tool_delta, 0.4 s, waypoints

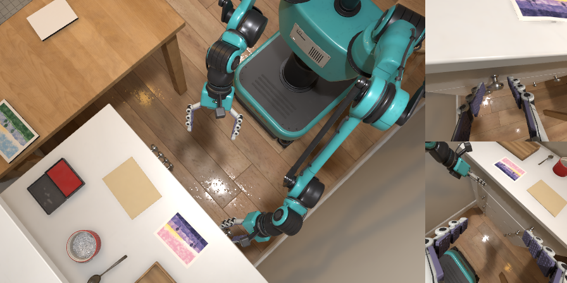R 1 1038 210, -12 81 -58, -98 0 20, 116. L 64 1227 -85, -58 80 -18, -64 -31 70, 54. Camera 1933, 0 98 18, 100 0 0

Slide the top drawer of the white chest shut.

R500500499 L492506412500500500562
